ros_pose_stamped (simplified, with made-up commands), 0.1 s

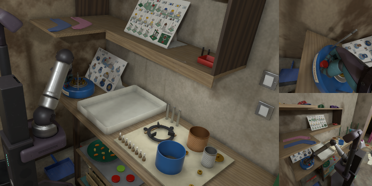R 427 491 87, 0 0 -100, 45 90 0, 12, tips 15 28 124, 15 66 125, 6 43 71, -10 40 63, -21 39 57. Base. Camera -363 -1188 1008, 61 64 -46, 75 -65 9
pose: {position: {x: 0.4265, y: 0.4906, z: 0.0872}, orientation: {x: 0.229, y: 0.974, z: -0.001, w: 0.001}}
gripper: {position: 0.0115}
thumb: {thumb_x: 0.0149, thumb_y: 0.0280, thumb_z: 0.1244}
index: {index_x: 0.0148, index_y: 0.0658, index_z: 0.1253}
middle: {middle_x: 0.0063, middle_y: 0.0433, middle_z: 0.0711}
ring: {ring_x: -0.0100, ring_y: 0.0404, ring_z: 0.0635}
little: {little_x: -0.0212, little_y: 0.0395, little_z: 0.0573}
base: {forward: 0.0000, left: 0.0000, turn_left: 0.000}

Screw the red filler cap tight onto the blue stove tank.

pose: {position: {x: 0.4267, y: 0.4903, z: 0.0872}, orientation: {x: 0.269, y: 0.963, z: -0.002, w: 0.001}}
gripper: {position: 0.0000}
thumb: {thumb_x: 0.0181, thumb_y: 0.0550, thumb_z: 0.1142}
index: {index_x: 0.0201, index_y: 0.0370, index_z: 0.1140}
middle: {middle_x: 0.0063, middle_y: 0.0434, middle_z: 0.0682}
ring: {ring_x: -0.0100, ring_y: 0.0404, ring_z: 0.0604}
little: {little_x: -0.0201, little_y: 0.0395, little_z: 0.0557}
